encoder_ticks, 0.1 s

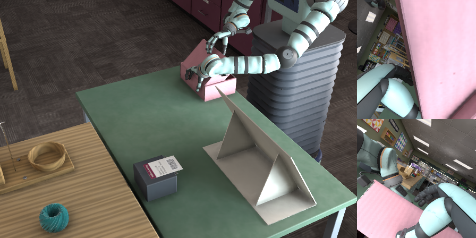R joints 26 15 -46 121 137 85 -142, 446 21 962, 43 34 -83, 89 0 46, 60, tips 13 2 105, 18 75 105, 3 76 105. L joints 53 21 -36 56 -112 70 83, 571 43 853, 18 -21 -96, 0 98 -21, 70, tips 13 2 104, 18 -80 106, 3 -81 105. Torso joints 289. Base. Camera 1384 1523 1901, -36 -72 -59, -89 45 0
2342,2214,1521,3425,3610,3015,433,60,13,2,105,18,75,105,3,76,105,2646,2292,1641,2684,774,2847,2996,70,13,2,104,18,-80,106,3,-81,105,289,0,0,2048

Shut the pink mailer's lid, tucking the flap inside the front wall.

2358,2210,1542,3389,3683,3045,419,60,13,3,105,17,76,105,3,75,105,2646,2291,1641,2682,775,2847,2995,71,13,2,105,18,-80,105,3,-80,105,289,0,0,2048
